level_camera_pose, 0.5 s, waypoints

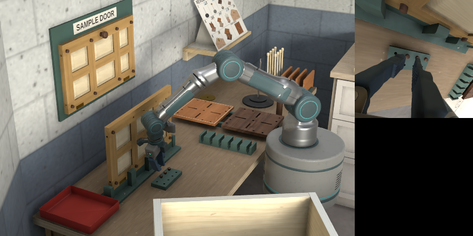R -77 1221 2103, 11 94 31, 45 -32 83, 21. Base. Camera 1310, 0 43 90, 100 0 0
R481805776511594531545468583021 B500500500

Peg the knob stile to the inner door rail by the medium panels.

R482820777516595528546468583021
